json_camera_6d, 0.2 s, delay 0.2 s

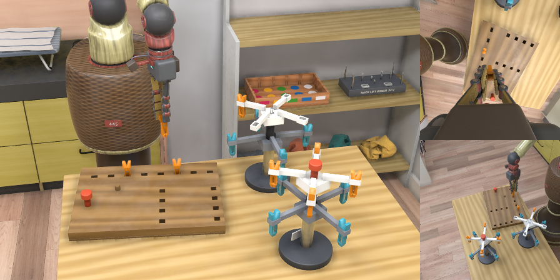R -129 -73 1594, 1 84 54, 44 48 -76, 13. Camera 1059, 0 -84 -54
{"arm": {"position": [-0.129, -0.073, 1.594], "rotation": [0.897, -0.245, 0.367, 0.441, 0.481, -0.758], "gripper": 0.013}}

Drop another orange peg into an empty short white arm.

{"arm": {"position": [-0.036, -0.103, 1.563], "rotation": [0.813, -0.327, 0.481, 0.582, 0.431, -0.690], "gripper": 0.010}}
